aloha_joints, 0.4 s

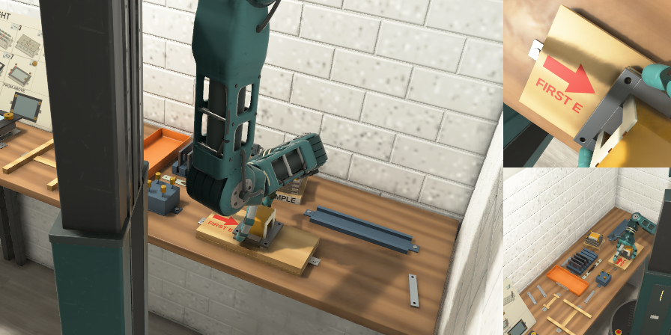R joints -51 -8 96 54 -101 80, 114 245 56, -25 10 -96, 88 -39 -27, 144, tips 0 -116 131, 54 31 153, -54 31 154. Torso joints 811. Base. Camera 88 -767 794, 3 85 -52, 100 2 9
[-0.897, -0.140, 1.677, 0.950, -1.769, 1.403, 0.97, 0.000, -0.116, 0.131, 0.054, 0.031, 0.153, -0.054, 0.031, 0.154, 0.811, 0.000, 0.000, 0.000]

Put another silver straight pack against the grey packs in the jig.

[-0.885, -0.139, 1.676, 0.946, -1.777, 1.395, 0.87, 0.000, -0.116, 0.132, 0.046, 0.027, 0.154, -0.044, 0.026, 0.153, 0.811, 0.000, 0.000, 0.000]
